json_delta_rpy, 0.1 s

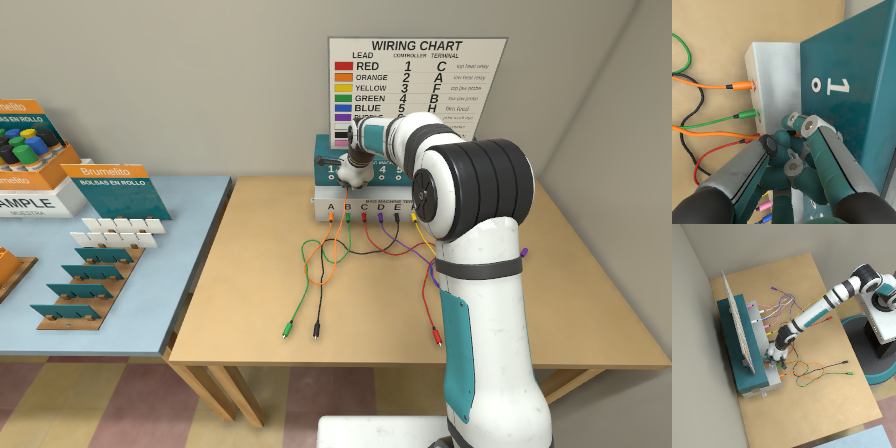R 763 146 977, 41 11 -91, 51 -85 13, 14, tips 0 24 106, 13 -9 149, 4 8 141, 4 -10 126, 23 9 80. Base. Head 0 45. Camera 23 187 1557, 71 0 -71, 0 -100 0

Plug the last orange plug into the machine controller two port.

{"arm": {"grip": 0.16}}
